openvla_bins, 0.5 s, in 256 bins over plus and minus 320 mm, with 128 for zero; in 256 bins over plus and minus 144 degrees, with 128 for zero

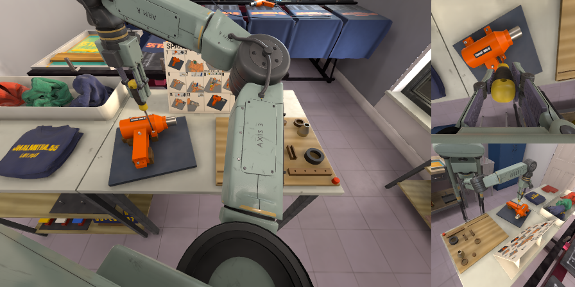R -236 -157 516, 1 63 78, 98 15 -14, 30. Base. Head 20 50. Camera 536, 0 -64 -77

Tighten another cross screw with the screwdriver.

127 129 128 128 92 86 46 128 128 128 128 128
